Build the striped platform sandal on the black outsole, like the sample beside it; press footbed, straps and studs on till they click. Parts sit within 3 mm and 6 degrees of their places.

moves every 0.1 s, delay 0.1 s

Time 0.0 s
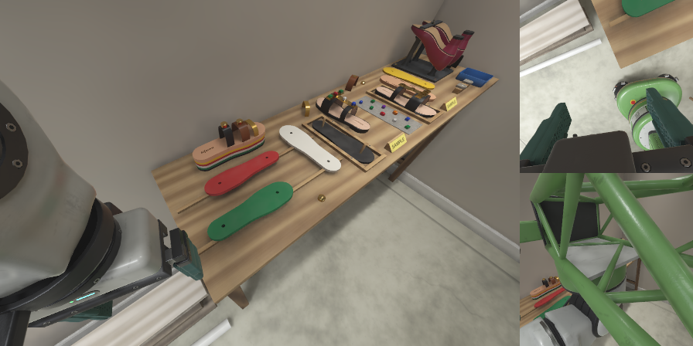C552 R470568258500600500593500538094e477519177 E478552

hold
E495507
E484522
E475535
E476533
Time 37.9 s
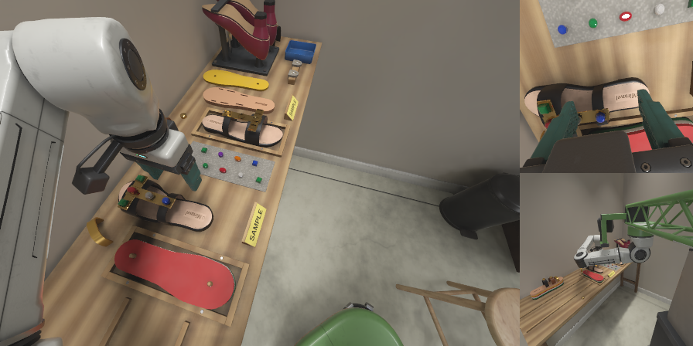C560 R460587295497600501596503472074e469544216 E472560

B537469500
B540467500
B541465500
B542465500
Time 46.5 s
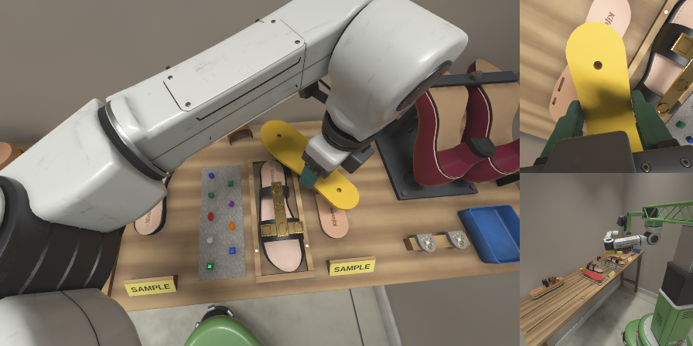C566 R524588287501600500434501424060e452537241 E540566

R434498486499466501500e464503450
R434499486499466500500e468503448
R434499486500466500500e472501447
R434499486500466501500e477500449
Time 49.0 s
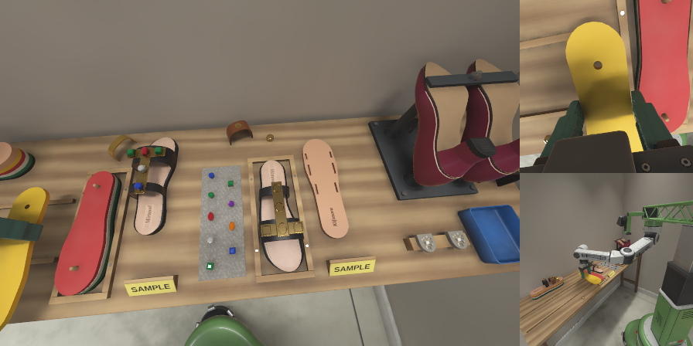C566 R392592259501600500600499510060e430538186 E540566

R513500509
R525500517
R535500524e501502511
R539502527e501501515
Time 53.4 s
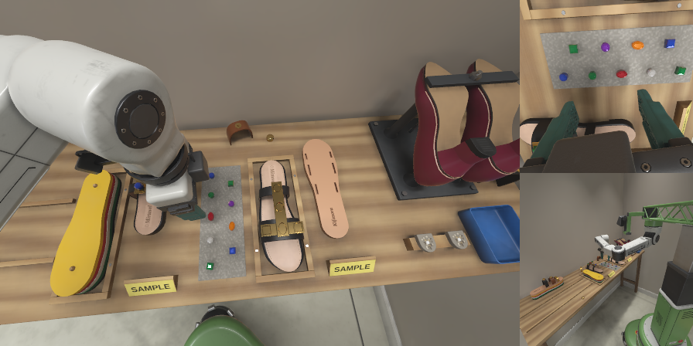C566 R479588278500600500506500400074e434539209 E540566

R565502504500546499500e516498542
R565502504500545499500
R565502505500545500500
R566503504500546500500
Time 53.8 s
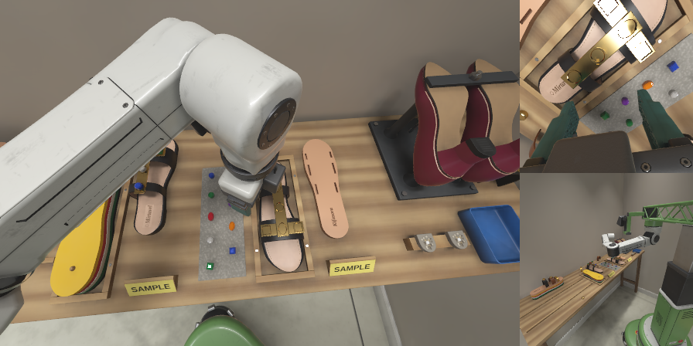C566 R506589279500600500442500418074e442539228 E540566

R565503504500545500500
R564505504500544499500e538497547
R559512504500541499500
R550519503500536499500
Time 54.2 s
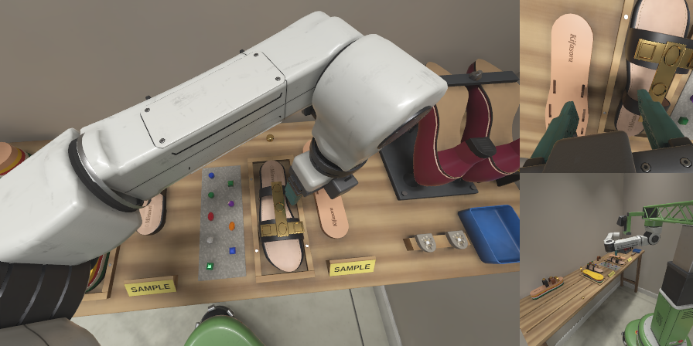C566 R533592281500600500405500469074e458538248 E540566

R532522502500523500500
R515520501501510500500
R504512500501503499500
hold
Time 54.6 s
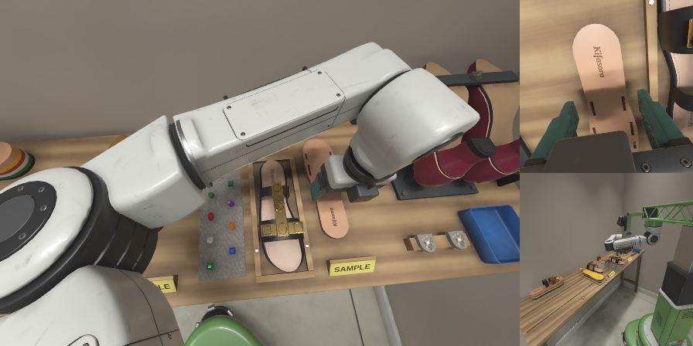C566 R542600282500600500400500491074e464542253 E540566

hold
hold
R500507500
R500514501
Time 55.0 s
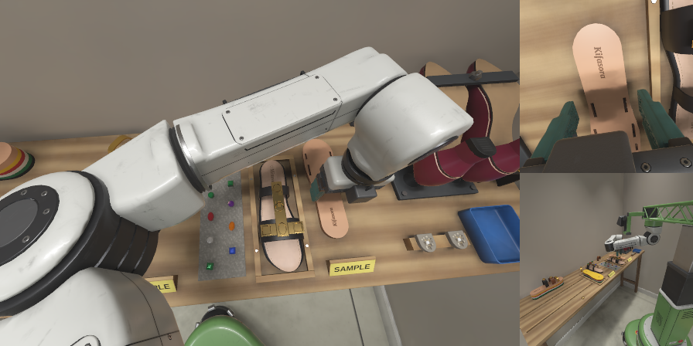C566 R542601282500600500400501491074e464543252 E540566

R500518501
R499516500
R500512500
R500508500
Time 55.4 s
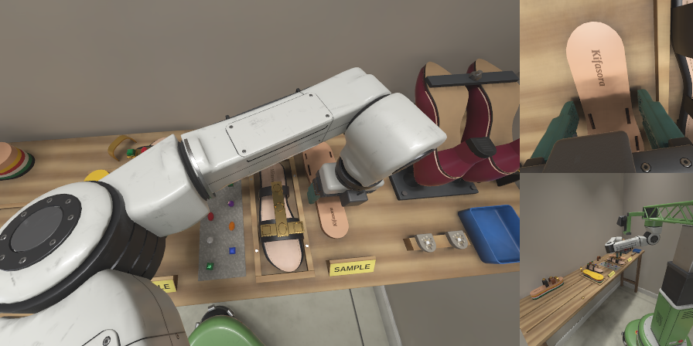C566 R541608282500600500400501491074e464547251 E540566

R500504500
hold
hold
R500499500499500500475
hold
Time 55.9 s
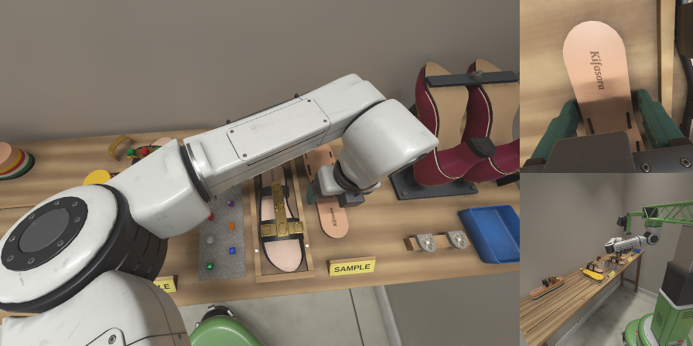C566 R541609282500600500400500491074e465547251 E540566

hold
hold
hold
hold
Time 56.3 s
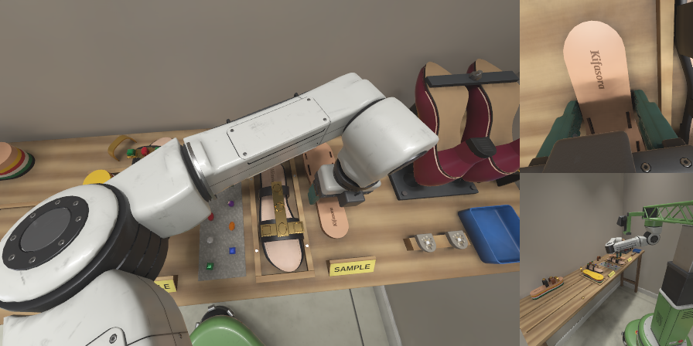C566 R541609282500600499400500491062e465547251 E540566

hold
hold
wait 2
R500490500
R498479499501499500500
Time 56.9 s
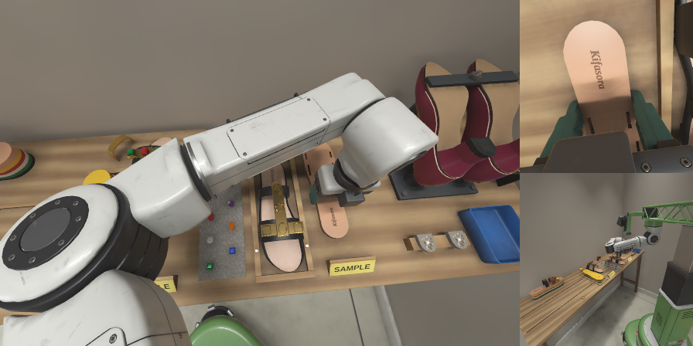C566 R541608282500600499400500491061e465547251 E540566

R489463499501492500500e490477498
R476453498500483500500
R458456497499471500500
R445467496499462500500
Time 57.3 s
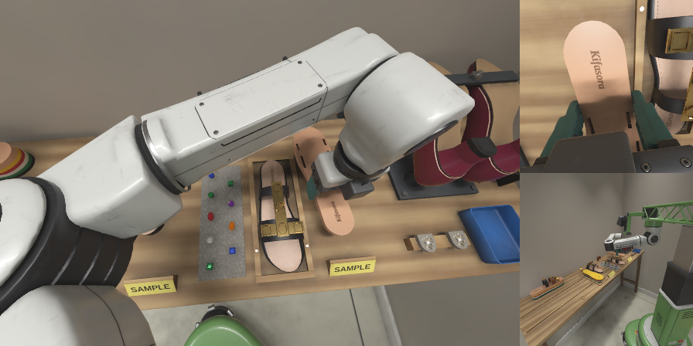C566 R532591282501600500405501467061e457538247 E540566

R437479495499457500500
R435487495500454501500e464495453
R433494495500453501500e468496451
R432497496500453500500e472498450
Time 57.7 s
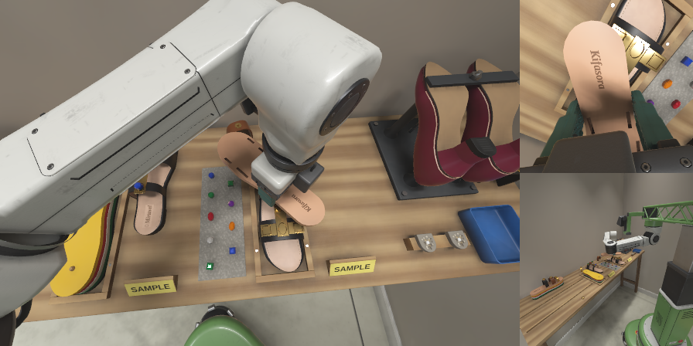C566 R505585279500600500445500416061e441536227 E540566

R432498496500453500500e478501453
R433498495500453500500e482500455
R433498495500453501500
R432498495500453501500
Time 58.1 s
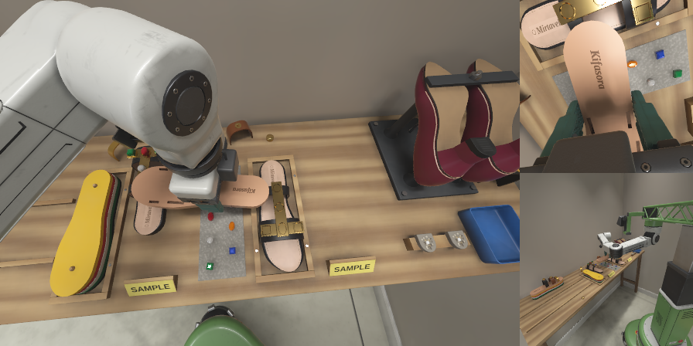C566 R476584277501600500511500401061e433536207 E540566

R432498495500453500500
R432498495500453500500e494498472
R433498495500453500500e496497479
R433499495500453501500e497497483
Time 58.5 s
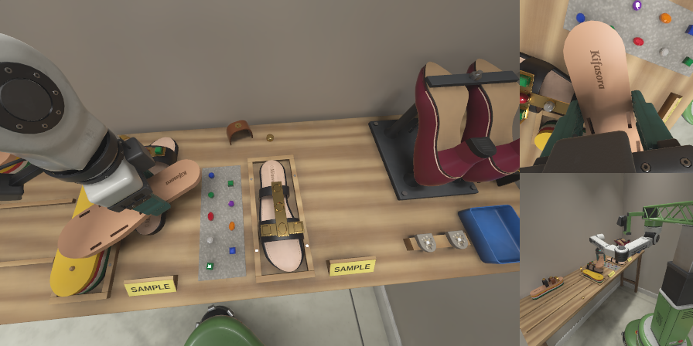C566 R447583275501600501572500431061e430536195 E540566

R433501495500453501500e498498488
R434504496500454501500e499499493
R441515496500459501500e500504499
R452526496500466501500e502511500
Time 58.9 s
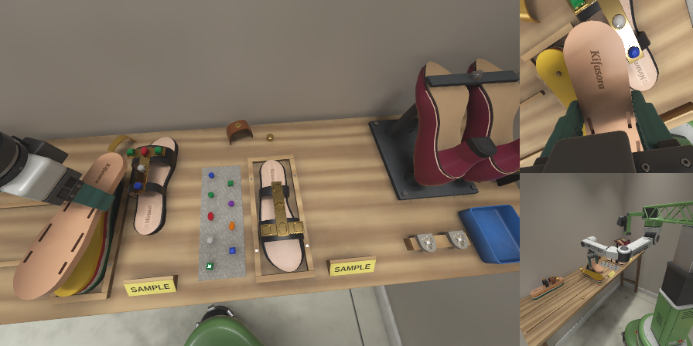C566 R420586273500600500599500489061e430536192 E540566

R471528498500479500500e502512502
R488524500500491500500
R498515501
hold
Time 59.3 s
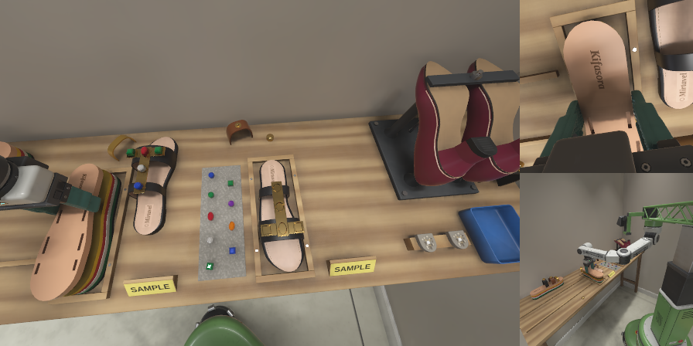C566 R412595273500600500600500510061e431541192 E540566

hold
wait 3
R501499500
hold
hold
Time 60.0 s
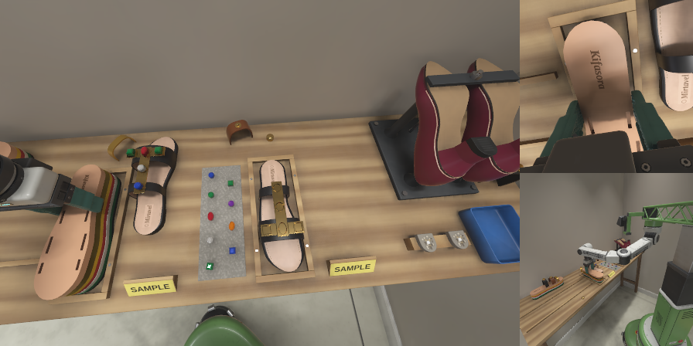C566 R413595273500600500600500509061e431541192 E540566

hold
R500503500
R500507500
R500509500
R500508500
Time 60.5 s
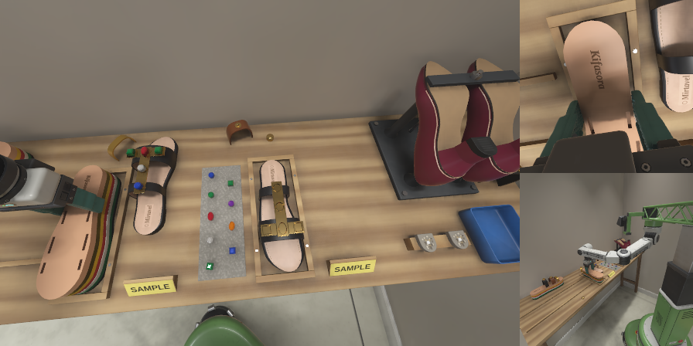C566 R413597273500600500600500509061e431542192 E540566

hold
hold
R500506500
R500510500
R500514500
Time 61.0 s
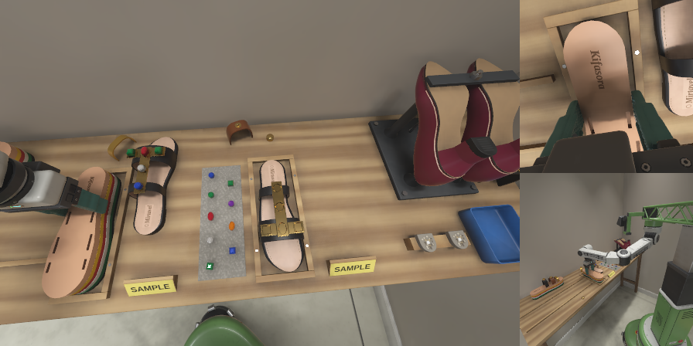C566 R412599273500600500600500509061e431543192 E540566

R501517500
R501514500501500500500
R501510500
R501506500
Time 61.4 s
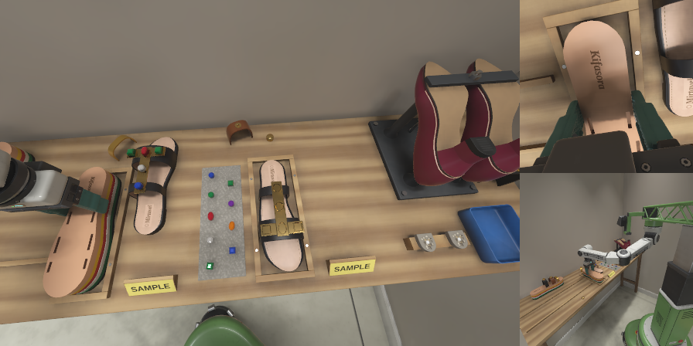C566 R413599273500600500600500509061e431543193 E540566

R500503500501500500510
R500502500501500500508
hold
hold
hold
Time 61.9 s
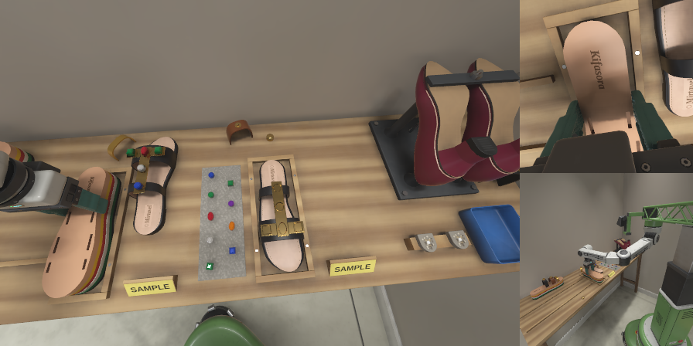C566 R413599273500600500600500509064e431543192 E540566

hold
hold
hold
R501490500
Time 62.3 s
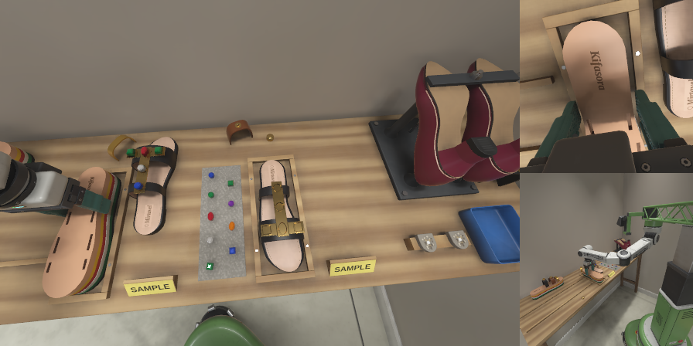C566 R413599273500600501600500509069e431544192 E540566

R503480500500500500489
R512473502e497484501
R526472505500501500500
R544477508500502500500
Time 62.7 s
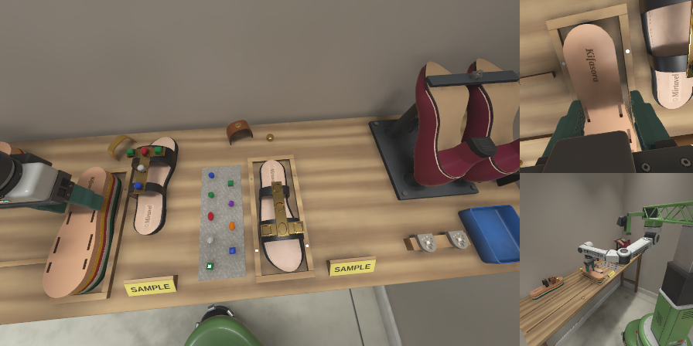C566 R418590274499600501600501509058e430539192 E540566

R558484510500502500500
R564488512500502500500
R565489512499503499500e503498520
R565489511500503499500e502485522
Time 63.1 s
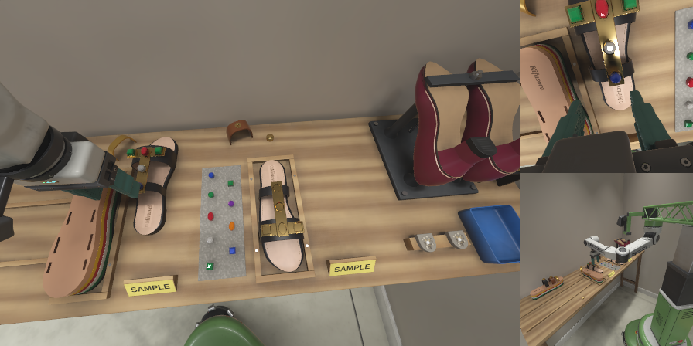C566 R443584279499600501600501505058e431539198 E540566

R565488510e503482525
R565488509500502499500e507488532
R566489510499503499500e510493537
R566489509e513498539
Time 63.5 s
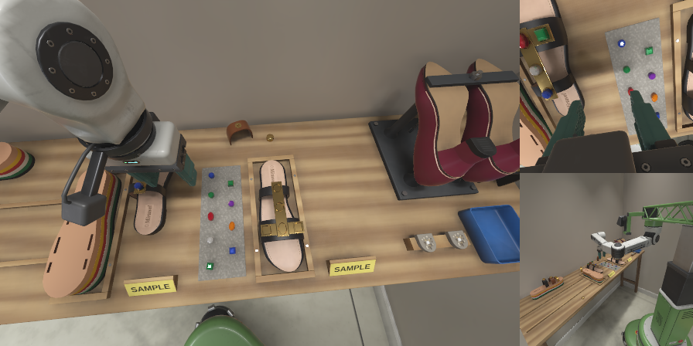C566 R471579283500600500600500502058e434533210 E540566

R565488509500502500500e517503542
R565488509500503500500e520501544
R565489509500503499500
R565489507500502499500
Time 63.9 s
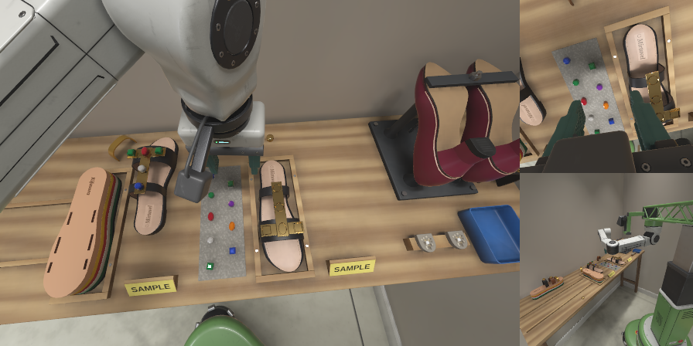C566 R498574287500600500600500498058e442533229 E540566

R565488507500502500500
R566488507500502500500
R566488506500503499500e544507546
R565489506e551519544
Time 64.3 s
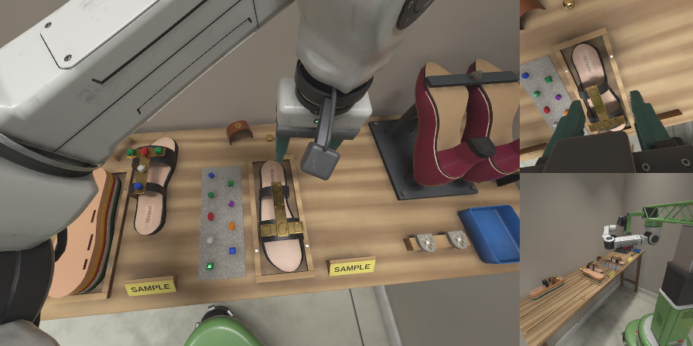C566 R526569290500600500600500495058e458532249 E540566

R565489505500502500500e554515541
R565489505500502500500e555501537
R565489504500503500500e556499532
R565488504e559497528
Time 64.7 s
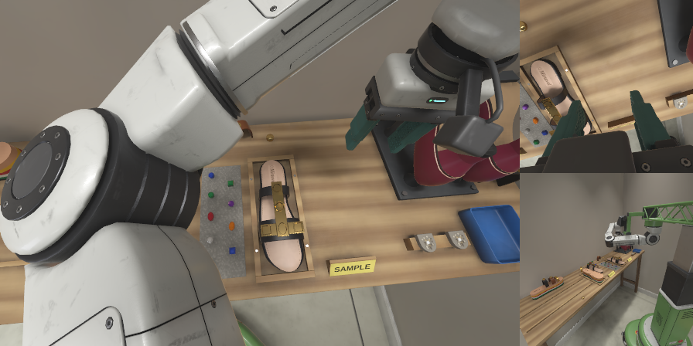C566 R553565292500600500600500492058e481535265 E540566

R566488503501502500500e562496524
R566489503501503499500e563497519
R566489502e562495514
R565489502500502500500e562486510
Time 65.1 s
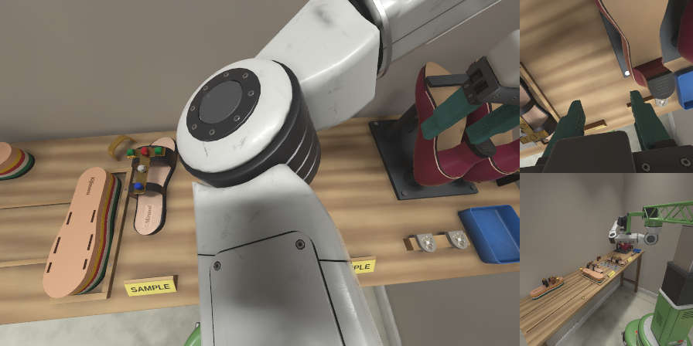C566 R581560293500600500599500488058e508533273 E540566

R565488501500503500500e556470506
R566488501
R565488501501502499500
R566492500501503499500
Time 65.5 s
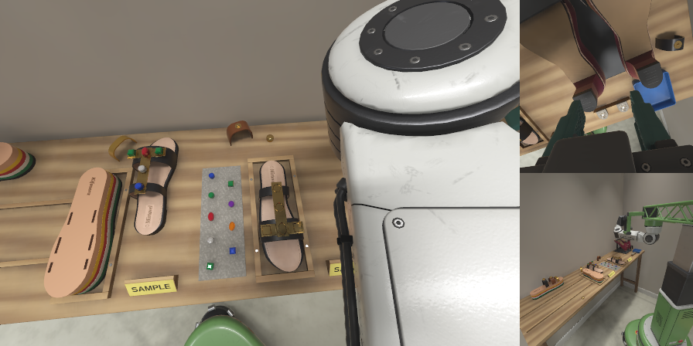C566 R609556294499600499599500485058e533523274 E540566

R565494500e559461486
R563505500501502500500e558468481
R556517502501502499500e556491479
R542539501
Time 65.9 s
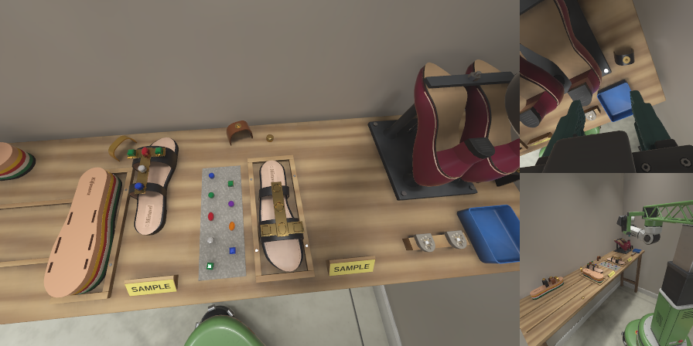C566 R635558293499600499598501481058e559514266 E540566

R524553501
R509561502
R503560501
R499546501
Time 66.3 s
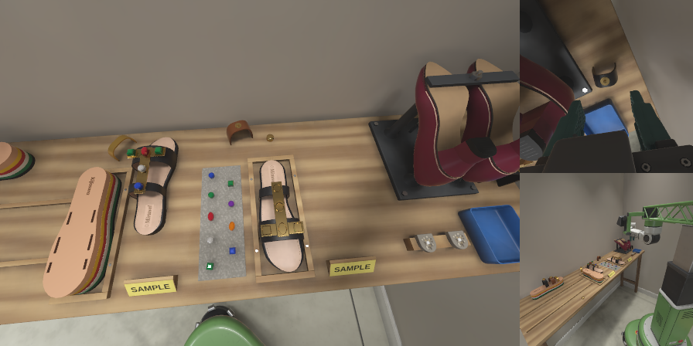C566 R642581293500600500598500481058e565527264 E540566

R499530500
R499514501e498505500
Re499499500
hold
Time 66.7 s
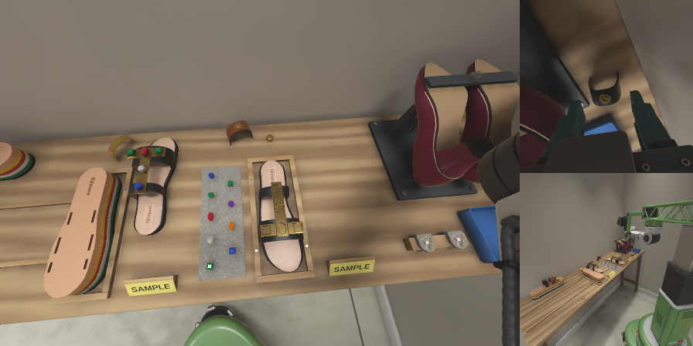C566 R642590294500600500598500481058e564531264 E540566

hold
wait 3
R499499499
hold
hold
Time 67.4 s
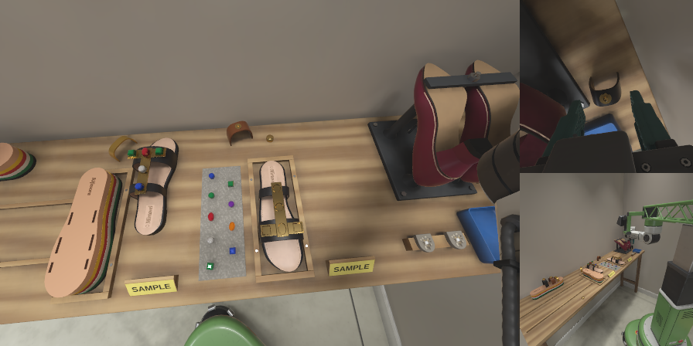C566 R641589293500600500598500481058e564531264 E540566

hold
R500500500500500500508
R500500499
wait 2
R500500500
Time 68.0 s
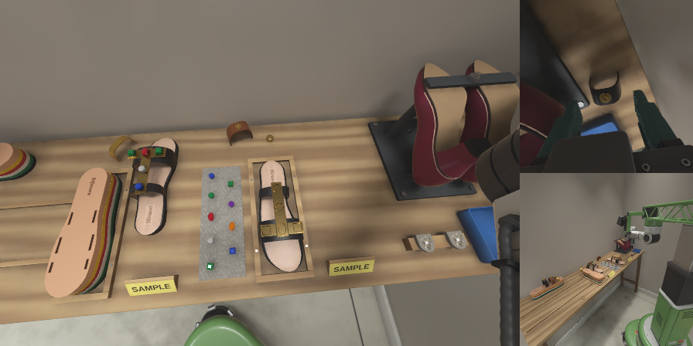C566 R641590293500600500598500481066e564531264 E540566

hold
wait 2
R500508500
R500517500500501500500
R499527500
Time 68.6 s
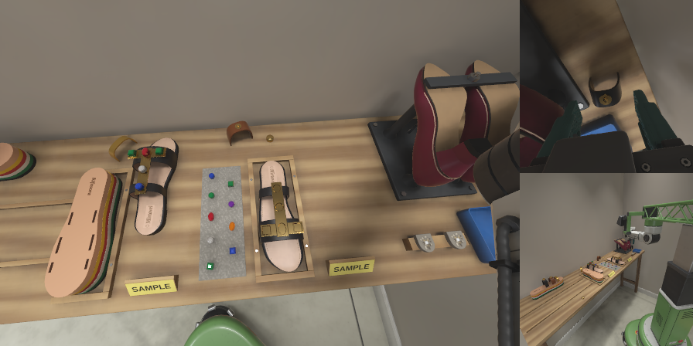C566 R641593293500600500598500481066e564533264 E540566

R500531501500501500500
R500530500
R500523500
R499515500
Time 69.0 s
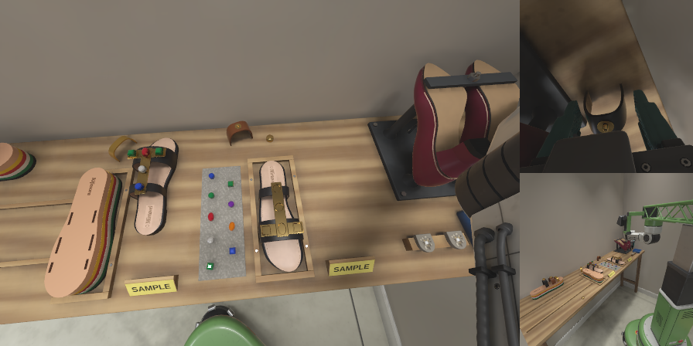C566 R641605293500600500598500480066e565540263 E540566

R500509501
R500504500
hold
R499499500500501500474
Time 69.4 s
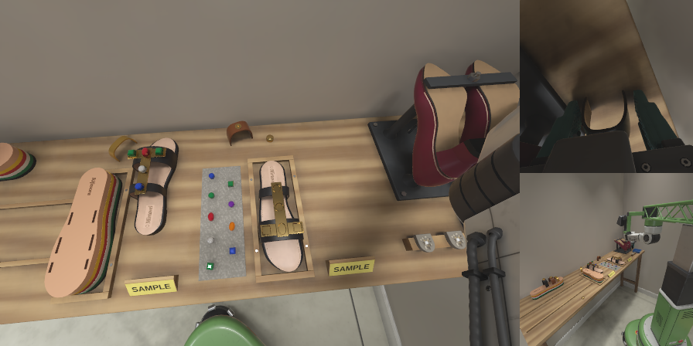C566 R641608294500600500598500480066e565541262 E540566

hold
hold
hold
hold
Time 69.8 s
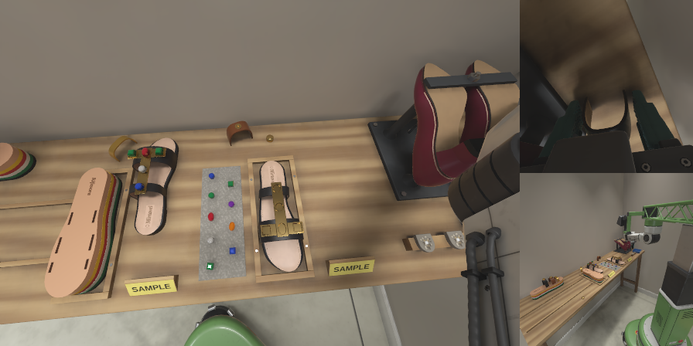C566 R641608294500600500598500479053e565541262 E540566

hold
hold
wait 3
R500490499
R501479497e497487504
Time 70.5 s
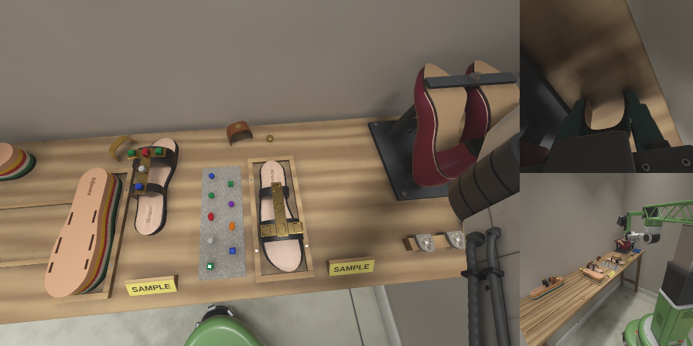C566 R641607294500600500598500479049e565540263 E540566

R502468488500499500500
R503463476500498500500
R505466458500498500500
R503473445500497500500
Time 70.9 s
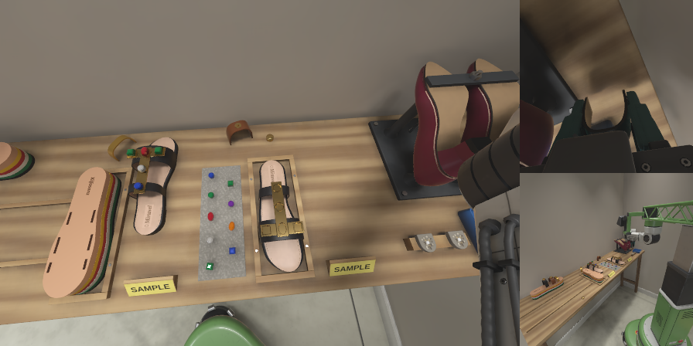C566 R642593287500600500598500481049e562533265 E540566

R492480446500496500500e487494507
R477483455499496500500e476494511
R457489470499496501500e461498515
R442493481499495501500e445502517
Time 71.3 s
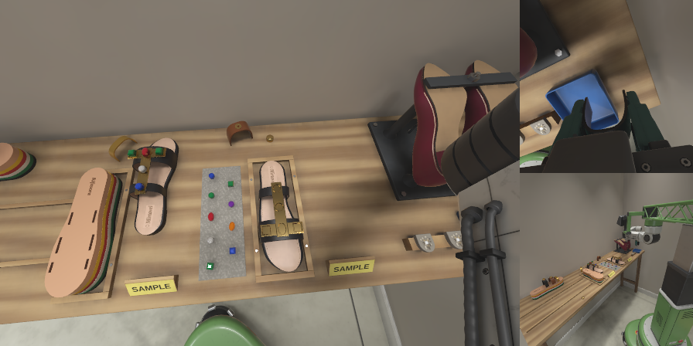C566 R637585266501600501599500486049e551532270 E540566

R434494489499495500500
R431495492499495500500
R431496494499496501500
R431496496499496501500e434502501
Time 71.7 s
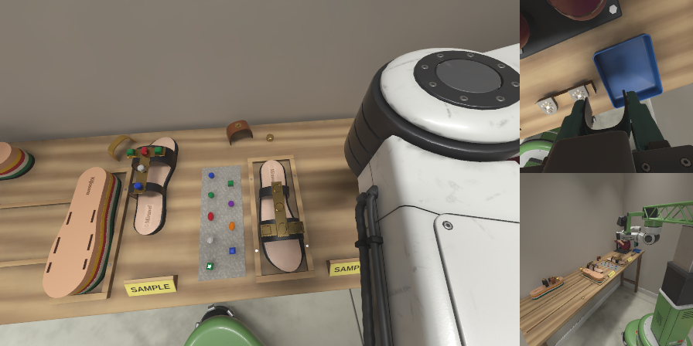C566 R609583261501600501600499493049e525533274 E540566

R431497497499496501500
R431497497499496501500e433510490
R431497498499497501500
R431498499499497500500
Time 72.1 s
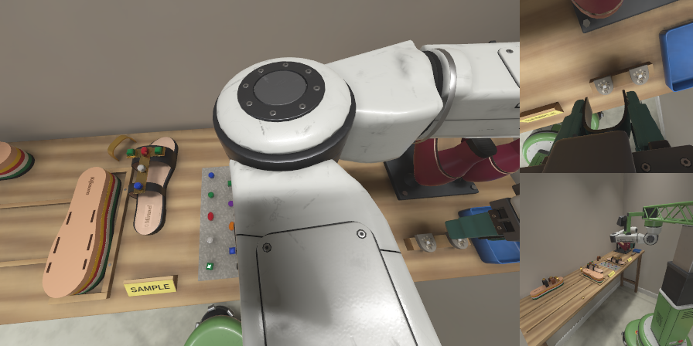C566 R581581260500600500600500498049e496536270 E540566

R431498501500498500500
R431499502500498501500e431502465
R431499502e433495459
R431500503499498500500e432480451
